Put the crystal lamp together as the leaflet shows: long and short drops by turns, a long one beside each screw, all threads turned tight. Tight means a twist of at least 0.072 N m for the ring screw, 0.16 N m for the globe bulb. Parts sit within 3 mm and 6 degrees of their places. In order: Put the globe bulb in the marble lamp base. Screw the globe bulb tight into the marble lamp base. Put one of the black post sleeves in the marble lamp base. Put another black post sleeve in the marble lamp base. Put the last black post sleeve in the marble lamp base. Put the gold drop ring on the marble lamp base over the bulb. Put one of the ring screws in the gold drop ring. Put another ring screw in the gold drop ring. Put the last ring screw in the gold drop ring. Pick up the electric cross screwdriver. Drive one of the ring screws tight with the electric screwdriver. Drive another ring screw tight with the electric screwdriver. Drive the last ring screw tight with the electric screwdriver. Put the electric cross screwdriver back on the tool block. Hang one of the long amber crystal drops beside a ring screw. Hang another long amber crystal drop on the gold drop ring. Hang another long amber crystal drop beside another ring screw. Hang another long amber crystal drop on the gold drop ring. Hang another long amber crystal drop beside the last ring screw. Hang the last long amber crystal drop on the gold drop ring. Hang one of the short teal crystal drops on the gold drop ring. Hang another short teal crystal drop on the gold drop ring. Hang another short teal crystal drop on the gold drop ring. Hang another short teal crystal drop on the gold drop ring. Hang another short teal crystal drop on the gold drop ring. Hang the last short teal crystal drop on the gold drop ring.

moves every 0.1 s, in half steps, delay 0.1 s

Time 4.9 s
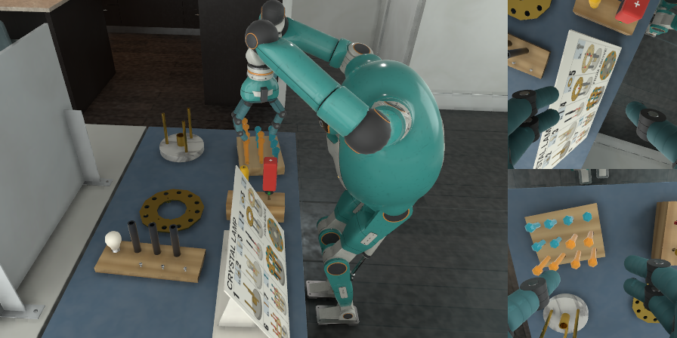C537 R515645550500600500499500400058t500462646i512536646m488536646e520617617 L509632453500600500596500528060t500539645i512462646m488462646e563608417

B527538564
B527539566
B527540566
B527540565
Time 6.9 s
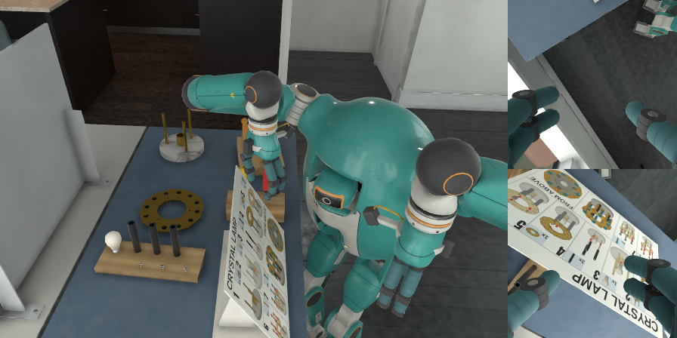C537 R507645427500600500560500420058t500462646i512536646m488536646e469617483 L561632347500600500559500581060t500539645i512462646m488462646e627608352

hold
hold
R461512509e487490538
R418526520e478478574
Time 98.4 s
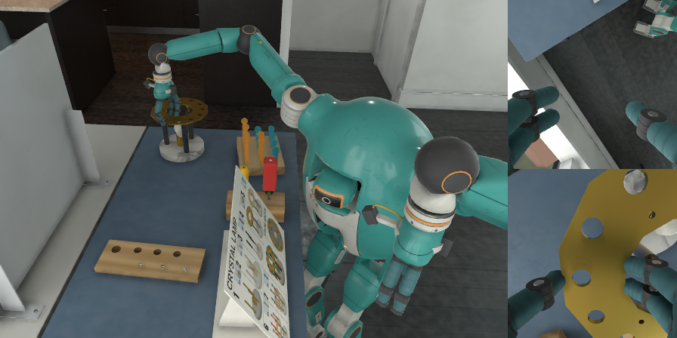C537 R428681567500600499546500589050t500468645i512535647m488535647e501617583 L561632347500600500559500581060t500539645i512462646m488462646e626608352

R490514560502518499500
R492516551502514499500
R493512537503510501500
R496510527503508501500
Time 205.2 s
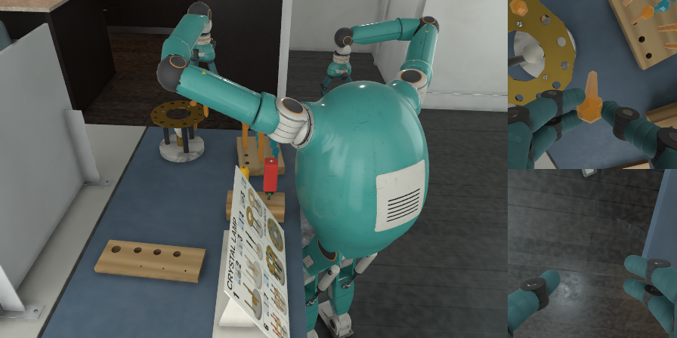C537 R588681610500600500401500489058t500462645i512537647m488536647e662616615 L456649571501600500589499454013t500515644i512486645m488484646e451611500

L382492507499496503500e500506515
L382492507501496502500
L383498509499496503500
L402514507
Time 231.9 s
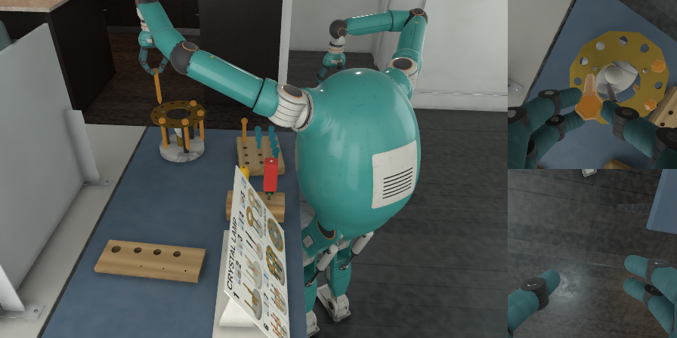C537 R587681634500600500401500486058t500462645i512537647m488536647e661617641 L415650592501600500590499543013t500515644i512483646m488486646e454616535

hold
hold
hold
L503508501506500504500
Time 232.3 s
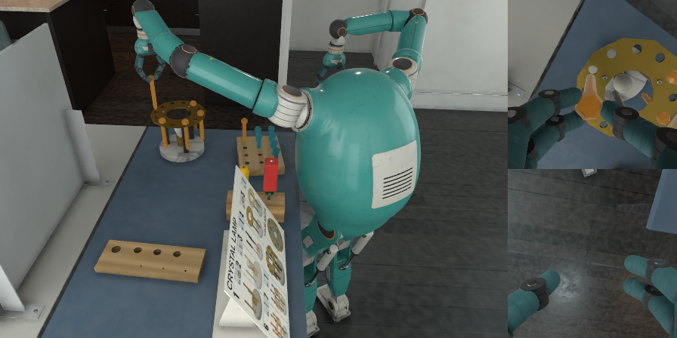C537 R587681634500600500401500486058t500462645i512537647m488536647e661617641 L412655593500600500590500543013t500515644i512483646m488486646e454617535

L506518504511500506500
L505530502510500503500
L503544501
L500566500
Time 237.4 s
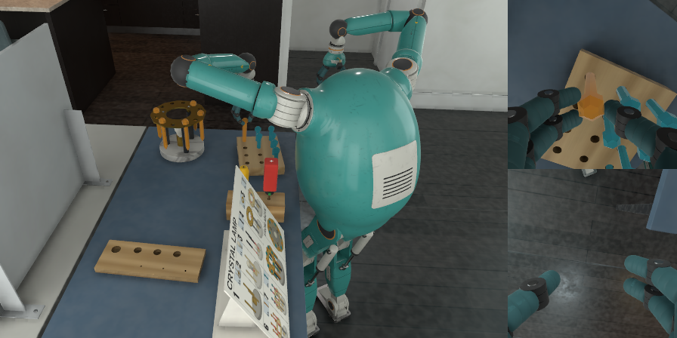C537 R587681634500600500401500486058t500462645i512537647m488536647e661617641 L498700595499600500590500543018t500518646i512482647m488484647e453626538

Lt500484492i500513494m500512494
L500496500t500486494i500512496m500510496
L500488500i500512496m500509497
L498464501t500485494i500513495m500509497
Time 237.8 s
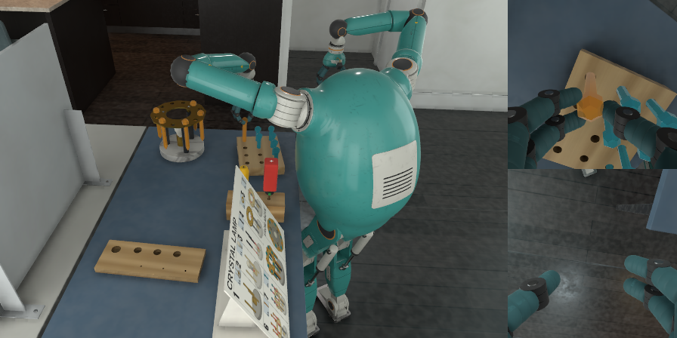C537 R587681634500600500401500486058t500462645i512537647m488536647e661617641 L497699595499600500590500543014t500516645i512483646m488487646e453625538

L498430501t500488496i500511497m500507498e506464487
L487406505t500488495i500512496m500508497e507454480
L465400510t500486495i500513496m500509497
L447402513t500486494i500514495m500510496
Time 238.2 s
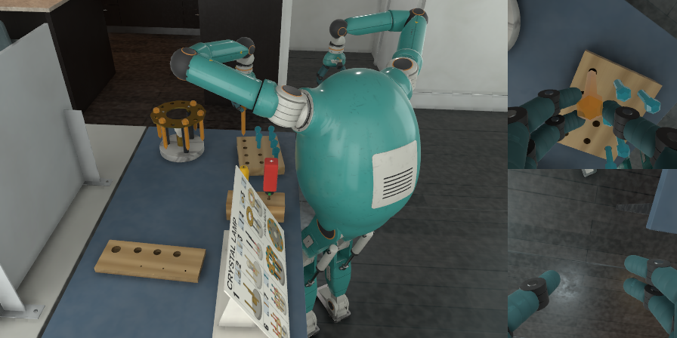C537 R587681634500600500401500486058t500462645i512537647m488536647e661617641 L494681596500600500590500543014t500516645i512483647m488487646e454618534

L435400515
L431406515
L431408515t500487495m500509497
L425414517
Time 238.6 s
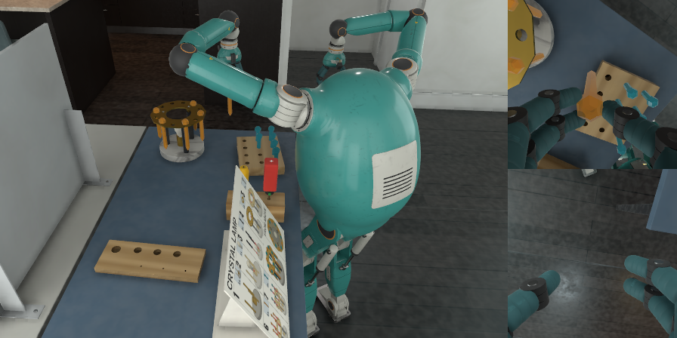C537 R587681634500600500401500486058t500462645i512537647m488536647e661617641 L479659599500600500590499543014t500516645i512483647m488487646e454613530

L414424522499498503500i500513495e510478509
L404444524t500488495m500508497
L394464526i500512496
L388486526
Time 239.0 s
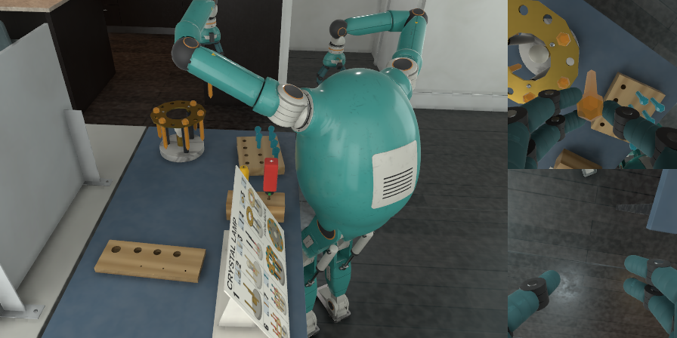C537 R587681634500600500401500486058t500462645i512537647m488536647e661617641 L459646604501600500590499544014t500516645i512483647m488487646e456610533

L384498527
L388504526
L399508523
L409514521t500489496
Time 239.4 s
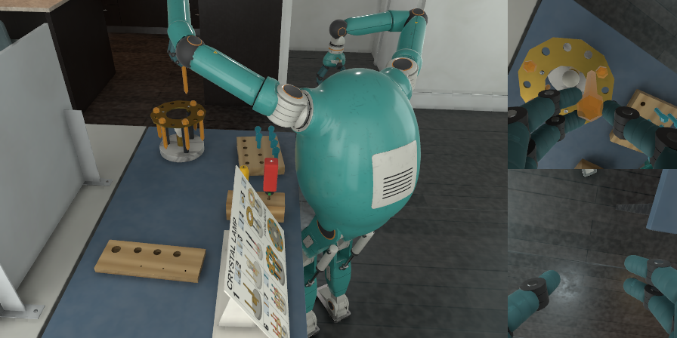C537 R587681634500600500401500486058t500462645i512537647m488536647e661617641 L435646609502600500590498544014t500516645i512483647m488487646e459612544

L435536515
L463552509
L482540503
hold
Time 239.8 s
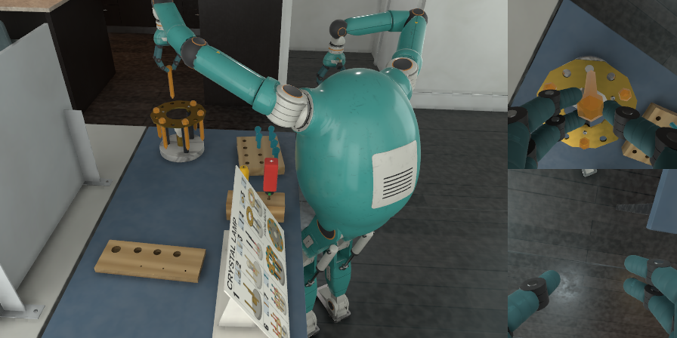C537 R587681634500600500401500486058t500462645i512537647m488536647e661617641 L425654611501600500590499544014t500516645i512483647m488487646e460617549

L501500502i500511496m500507498
hold
L501504502
L502522499501500502500
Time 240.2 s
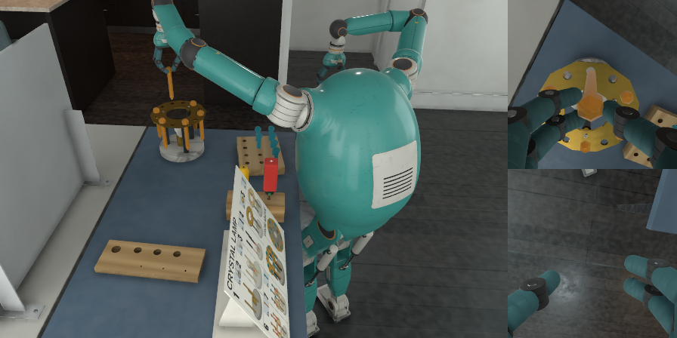C537 R587681634500600500401500486058t500462645i512537647m488536647e661617641 L425655612500600501590500544014t500516645i512483647m488487646e459617549

L501546497501500504500t500490496m500506497
L501572497
L500590500i500510496m500506498
L500600500i500511496e483532485
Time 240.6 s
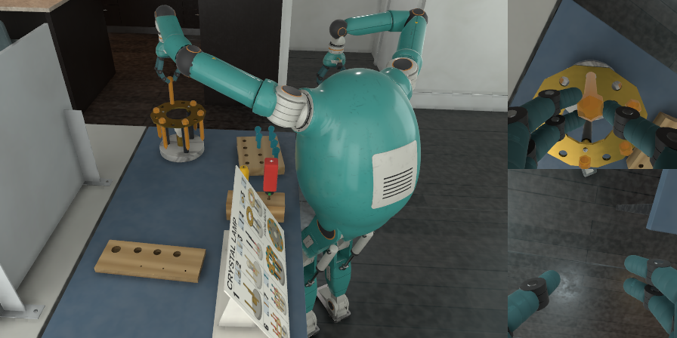C537 R587681634500600500401500486058t500462645i512537647m488536647e661617641 L425669611498600501590501544014t500516645i512483647m488487646e455623544

L500598500t500489496m500507498
L500578500
L500556500
L502528499500502500500
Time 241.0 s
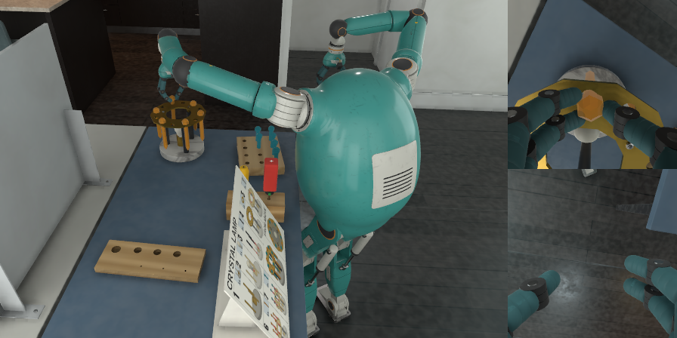C537 R587681634500600500401500486058t500462645i512537647m488536647e661617641 L425687611498600501590501544014t500516645i512483647m488487646e453629542

L503508501t500491497i500510496m500505498
Lt500491497i500511496m500507498
Lt500490496i500512495m500508497
Lt500493498i500510497m500506498
Lt500498499i500503499m500502499
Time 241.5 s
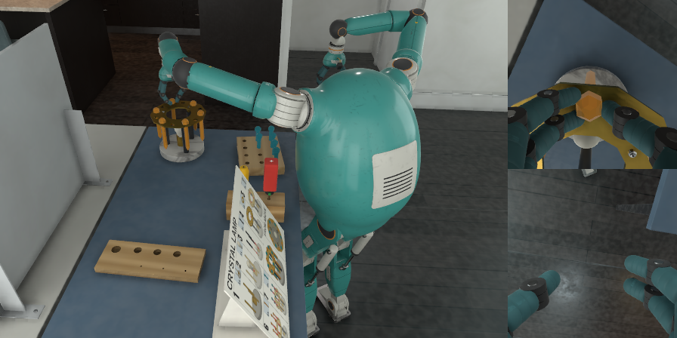C537 R587681634500600500401500486058t500462645i512537647m488536647e661617641 L425687611498600501590501544014t500515645i512482647m488486647e453629542

L502496499t500501500i500499500m500499500
L506464500t500503500i500498500m500498500
L519432499t500503500i500497500m500497500
L555436491t500504500i500496500m500496500
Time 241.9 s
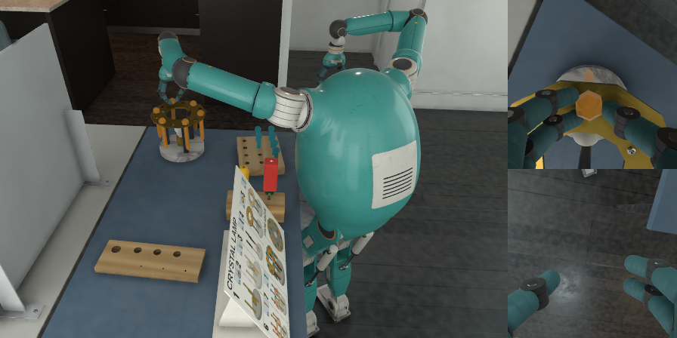C537 R587681634500600500401500486058t500462645i512537647m488536647e661617641 L426682611498600501590501543019t500518645i512479647m488484647e453626541

L592466482499500498500t500507500i500495500m500492500
L608488480i500498500
L611498481
L615502480
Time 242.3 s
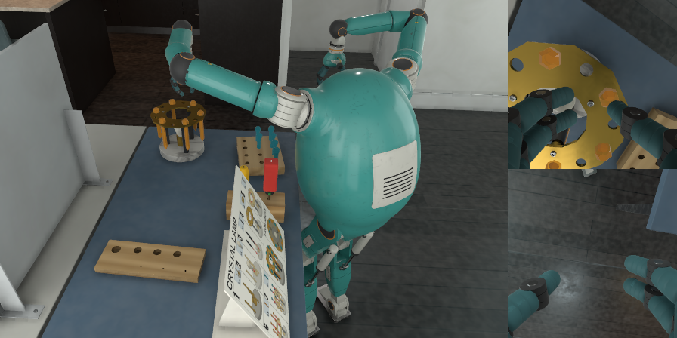C537 R587681634500600500401500486058t500462645i512537647m488536647e661617641 L446675608498600501590501543031t500524645i512475647m488477647e452622533

L617502479e502484488
L615506480
L613514480500500496500
L611528481
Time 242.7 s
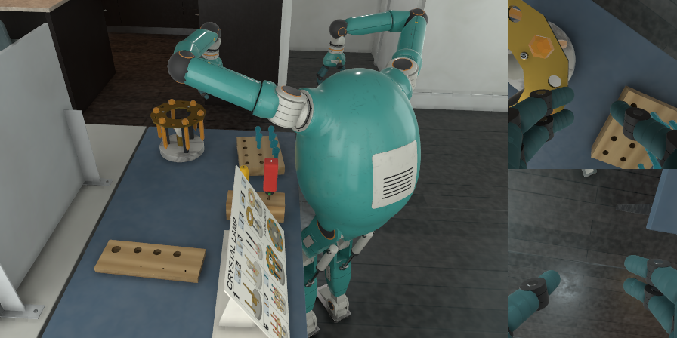C537 R587681634500600500401500486058t500462645i512537647m488536647e661617641 L471677603498600500590502543032t500525645i512476647m488476647e452620532

L607540481
L605544481
L605546481e510506541
L598550482e516506550
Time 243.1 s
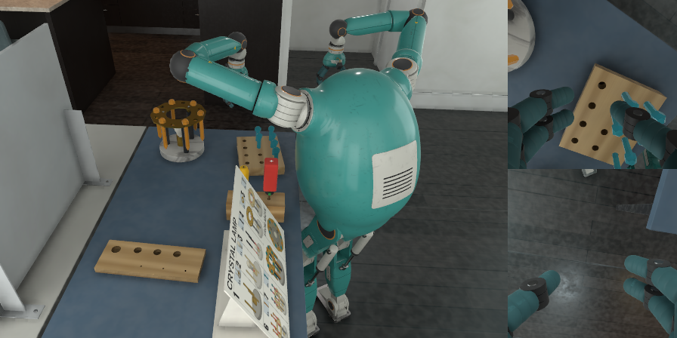C537 R587681634500600500401500486058t500462645i512537647m488536647e661617641 L494685599499600501590501543032t500525645i512476647m488476647e454621539

L590554483499500496500
L562562488
L527562493
L507540497
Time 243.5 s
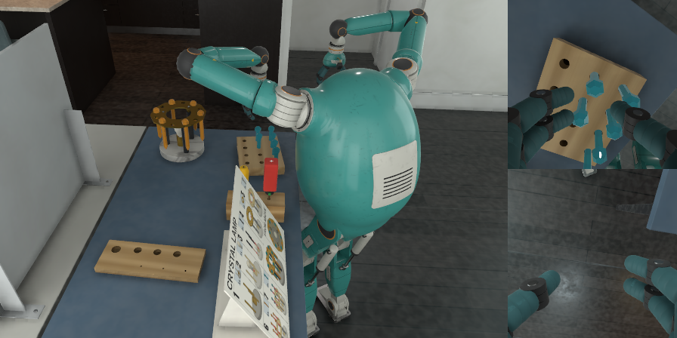C537 R587681634500600500401500486058t500462645i512537647m488536647e661617641 L511698596500600500590501543032t500525645i512476647m488476647e456626548

hold
hold
hold
L501522502
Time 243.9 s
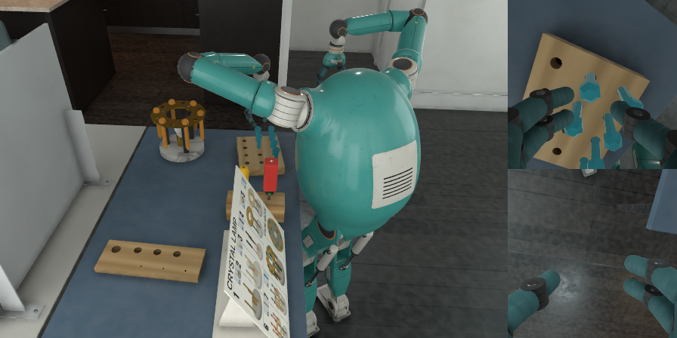C537 R587681634500600500401500486058t500462645i512537647m488536647e661617641 L511701596500600500590500544032t500525645i512476647m488476647e456627549

L501544502
L500544500
L500528500
L500512500
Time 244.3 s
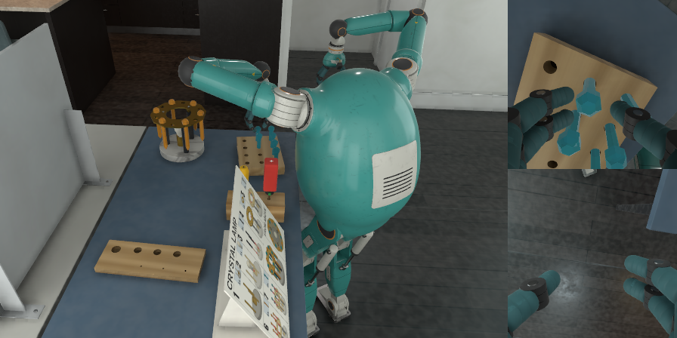C537 R587681634500600500401500486058t500462645i512537647m488536647e661617641 L511709596500600500590500544032t500525645i512476647m488476647e456632550

hold
hold
Lt500497501i500505500m500505500
Lt500490501i500506500m500510500
Lt500495500i500506500m500505500
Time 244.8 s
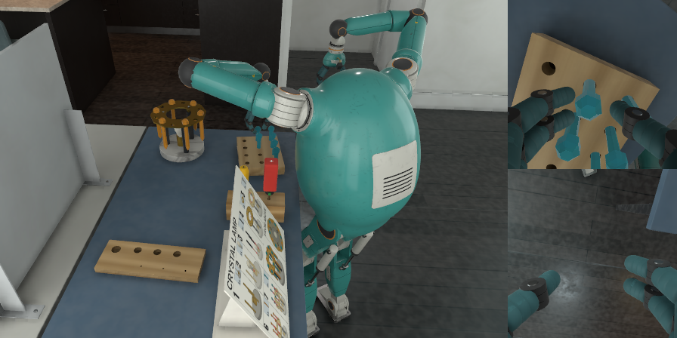C537 R587681634500600500401500486058t500462645i512537647m488536647e661617641 L511710596500600500590500544025t500522646i512479647m488480647e456632550

Lt500494500i500506500m500506500
Lt500495498i500504499m500503499
Lt500487495i500509497m500509497
Lt500485494i500511496m500511496
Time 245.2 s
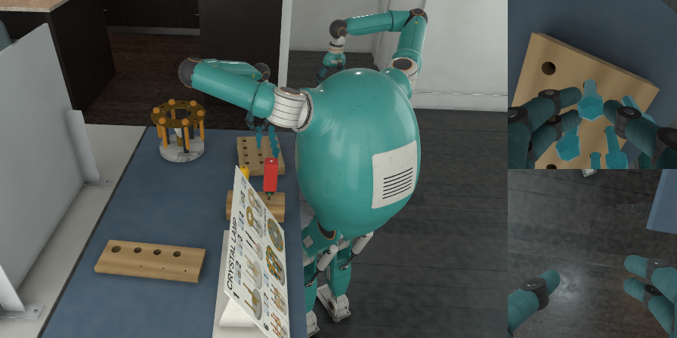C537 R587681634500600500401500486058t500462645i512537647m488536647e661617641 L511710596500600500590500544017t500517645i512483647m488484647e456632550

L500492500t500487495i500510496m500510496
L501480502
L499446503t500489496e503464490
L492414501i500509497m500509497e500448478
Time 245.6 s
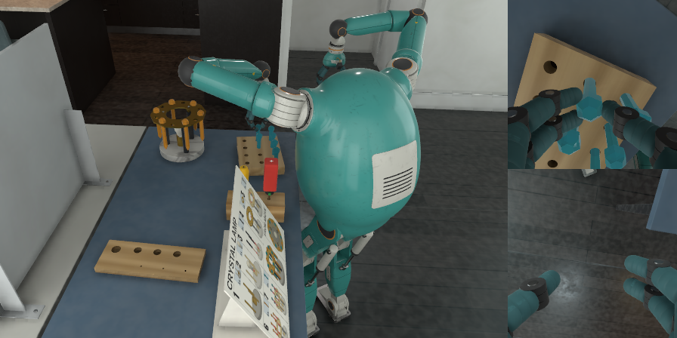C537 R587681634500600500401500486058t500462645i512537647m488536647e661617641 L511704596500600500590500544015t500516645i512483647m488484646e456629549

L467402503500502500500e495448461
L439406505500504500500
L419410509500506500500
L411418510498508501500t500487495i500510497m500510497
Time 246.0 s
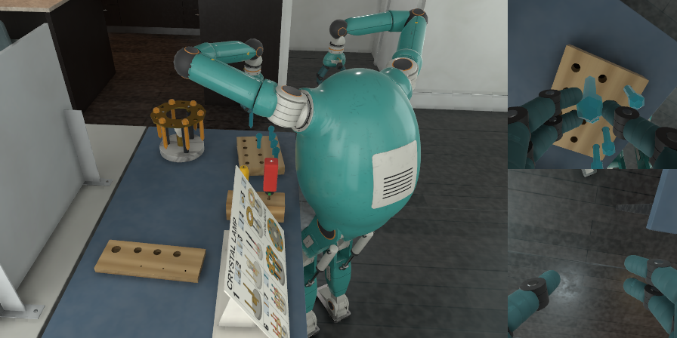C537 R587681634500600500401500486058t500462645i512537647m488536647e661617641 L499683597500600500591500541015t500516645i512483647m488484646e454619538

L409420509499508503500i500511496
L409420509501506502500t500486494m500511496
L409420509500506500500
L407424510498508501500t500487495
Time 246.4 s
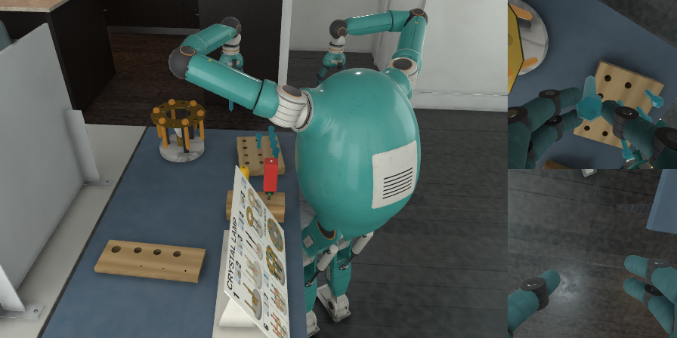C537 R587681634500600500401500486058t500462645i512537647m488536647e661617641 L480665599501600501593499536014t500515645i512483647m488484646e453616530

L396440510499508503500e503486492
L388462511499508503500e502492495
L383482510499510503500
L380496512501510502500
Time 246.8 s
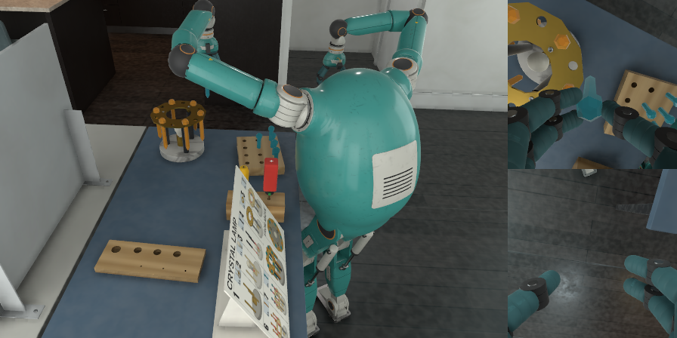C537 R587681634500600500401500486058t500462645i512537647m488536647e661617641 L456655601501600500596499529014t500515645i512483647m488485646e454614529

L377502511501510502500
L377504511499510503500
L388508511499510503500
L394510510499508503500
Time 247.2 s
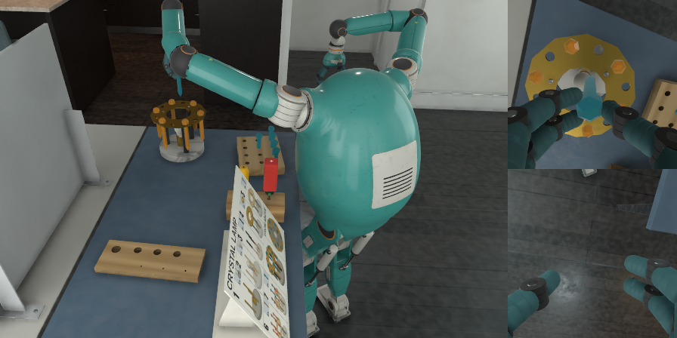C537 R587681634500600500401500486058t500462645i512537647m488536647e661617641 L429656603501600500598499522014t500515645i512483647m488485646e454617537

L419528507500506504500t500488495i500510496m500510496
L448552506500504504500
L474546504
Li500511496
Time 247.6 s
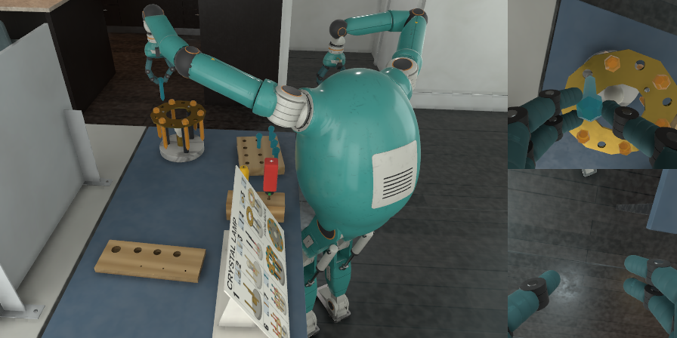C537 R587681634500600500401500486058t500462645i512537647m488536647e661617641 L417664604500600500598500519014t500515645i512483646m488485646e455622543

L501502502
Lt500491497i500508498m500507498
hold
hold
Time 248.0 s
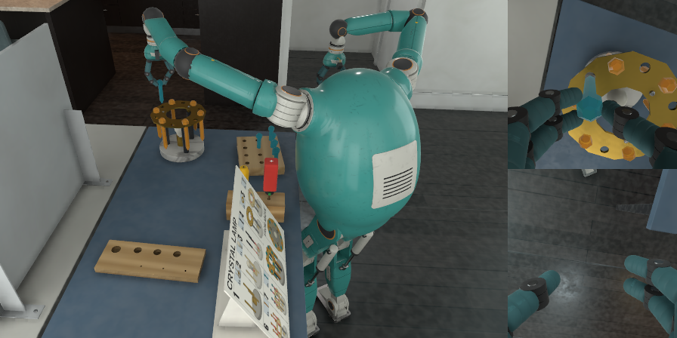C537 R587681634500600500401500486058t500462645i512537647m488536647e661617641 L417664604500600500598500519015t500516645i512483647m488484646e455622543

L497510499499500498500i500508497
L497520497
L499534498497502499500t500492497i500507497m500506498
L500546500
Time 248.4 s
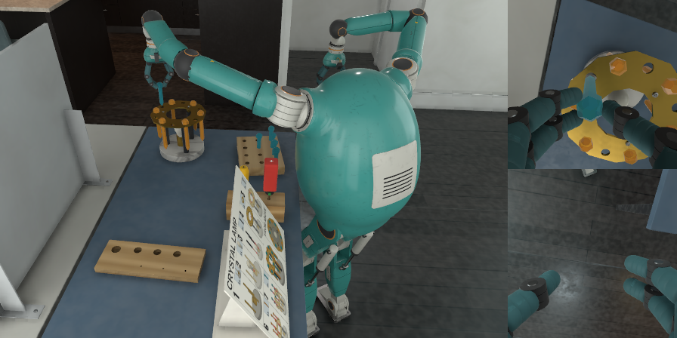C537 R587681634500600500401500486058t500462645i512537647m488536647e661617641 L416669604501600499598500519015t500516645i512483647m488484646e455624543

L500568500
L500580500
L500572500502500499500
L500552500t500490496i500508497m500508497
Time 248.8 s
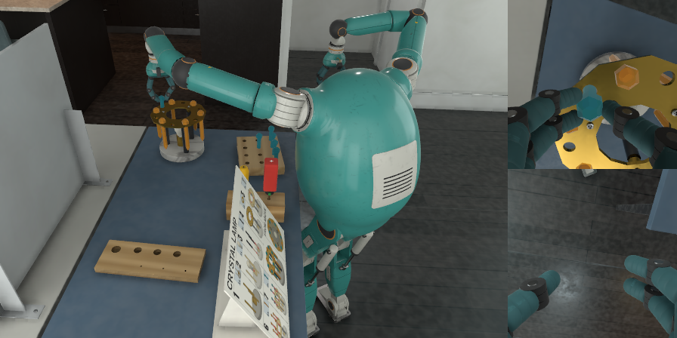C537 R587681634500600500401500486058t500462645i512537647m488536647e661617641 L416684604501600499598500519015t500516645i512483646m488484646e452630540

L502528499t500492497i500507498m500507498
hold
Lt500491496i500508497
Lt500490496i500509497m500509497
Lt500492497i500507498m500507498
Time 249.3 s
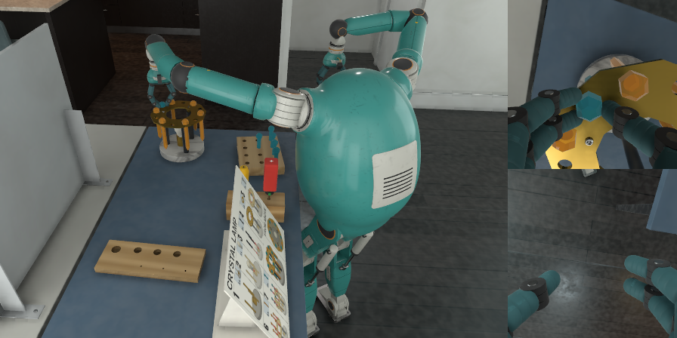C537 R587681634500600500401500486058t500462645i512537647m488536647e661617641 L416687604501600499598500519015t500515645i512483646m488484647e452632539

Lt500497499i500503499m500502499
L503496501t500501500i500499500m500499500
L508460499t500502500i500498500m500498500e503474501
L523424497t500503500i500497500m500497500
L559436487t500504500i500496500m500496500
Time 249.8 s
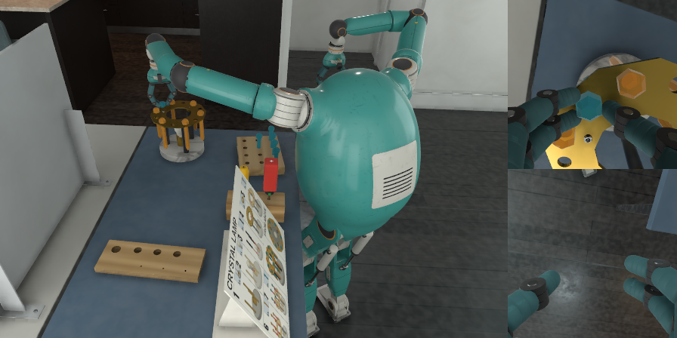C537 R587681634500600500401500486058t500462645i512537647m488536647e661617641 L418682604501600499598499519019t500517645i512481647m488482647e452627538

L592474478t500508500i500493500m500493500
L609492476i500496500m500495500
L619498474
L624500471501498497500
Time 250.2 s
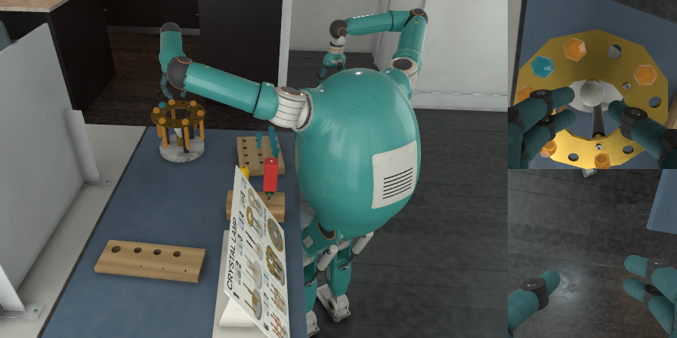C537 R587681634500600500401500486058t500462645i512537647m488536647e661617641 L438675599500600499598501518032t500525645i512475647m488476647e450623526

L627500472
L627500472
L625500473e503484492
L625510473
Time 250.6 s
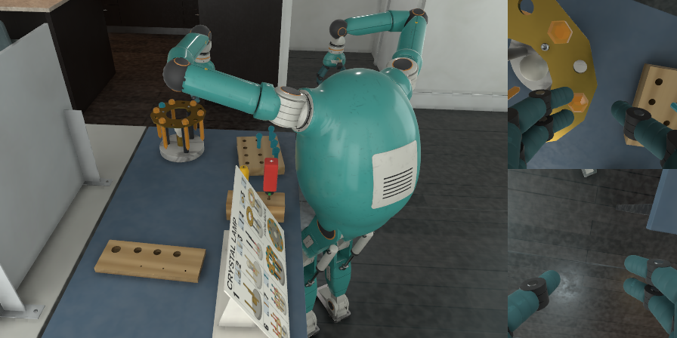C537 R587681634500600500401500486058t500462645i512537647m488536647e661617641 L465675593499600500598501519033t500526645i512475647m488476647e451620521

L622524472501500497500
L619540474
L615550475
L611558477e508508557
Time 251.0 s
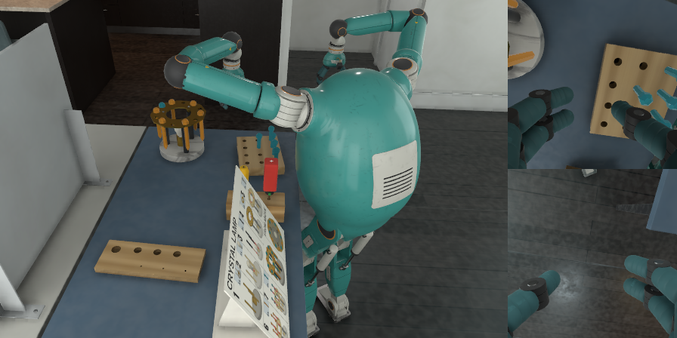C537 R587681634500600500401500486058t500462645i512537647m488536647e661617641 L491682587499600500598501519033t500526645i512475647m488476647e451621527

L607562476
L581566480
L543572489
L517554495
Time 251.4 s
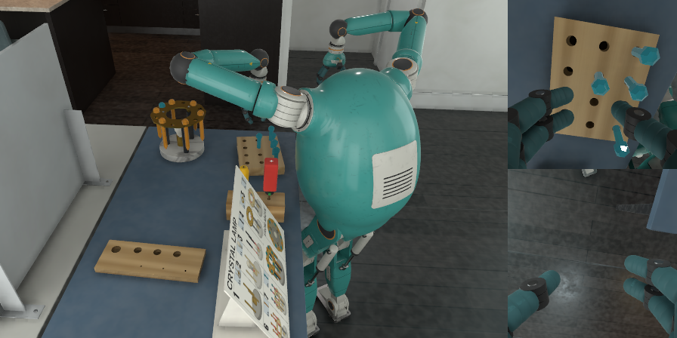C537 R587681634500600500401500486058t500462645i512537647m488536647e661617641 L511696583499600500598501519033t500526645i512475647m488476647e453626540

L504522499501502497500
hold
L500500500500500500500
L500500500
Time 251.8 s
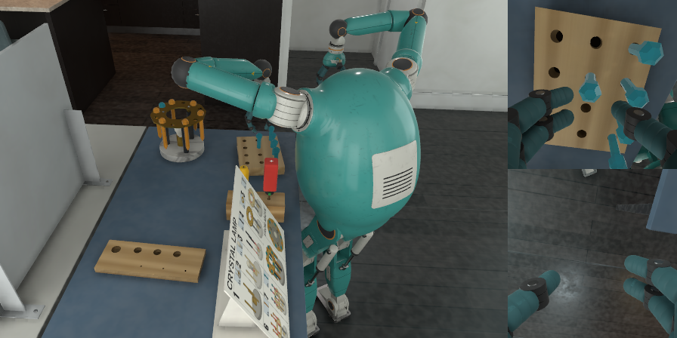C537 R587681634500600500401500486058t500462645i512537647m488536647e661617641 L512701583500600500598500519033t500526645i512475647m488476647e453628540

hold
L500516500
L503540501
L501544502
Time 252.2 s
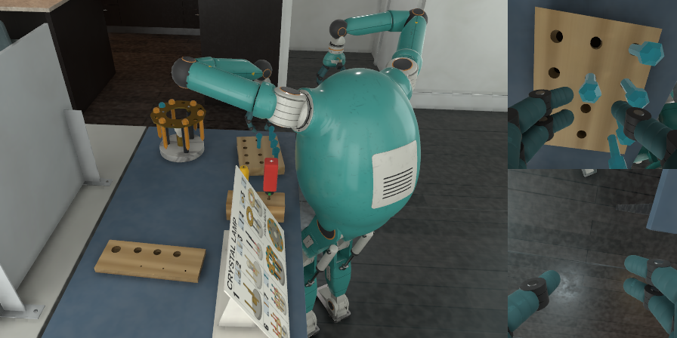C537 R587681634500600500401500486058t500462645i512537647m488536647e661617641 L512704583500600500598500519033t500526645i512475647m488476647e453630542

L500532500
L500518500
hold
hold
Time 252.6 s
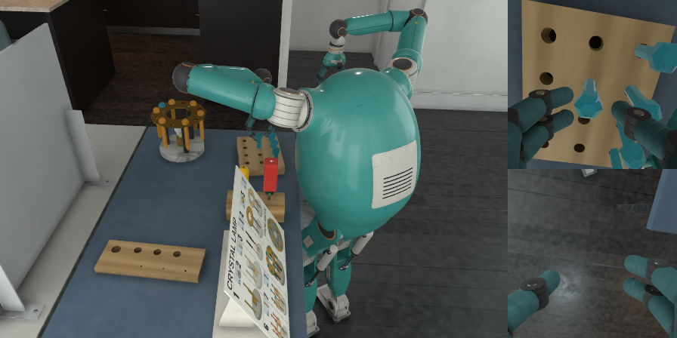C537 R587681634500600500401500486058t500462645i512537647m488536647e661617641 L512710583500600500598500519033t500526645i512475647m488476647e453633543

L500500500t500499500i500502500m500502500
Lt500490500i500510500m500506500
Lt500489500i500511500
Lt500495500i500506500m500506500
Lt500499500m500506500
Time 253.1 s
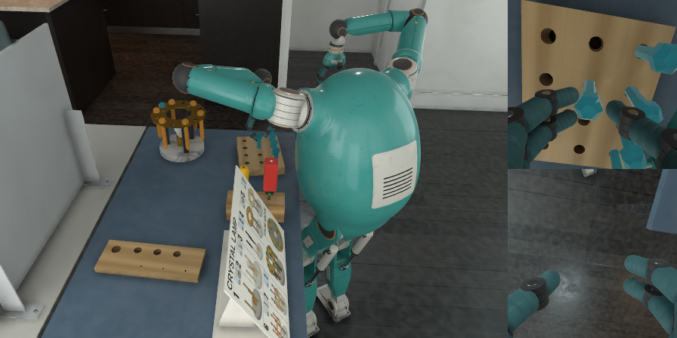C537 R587681634500600500401500486058t500462645i512537647m488536647e661617641 L512710583500600500598500519019t500518646i512482647m488480647e453633542

Lt500497499i500503499m500502499
Lt500487495i500511496m500508497
Lt500480492i500515494m500512495
Lt500485494i500512495m500509496
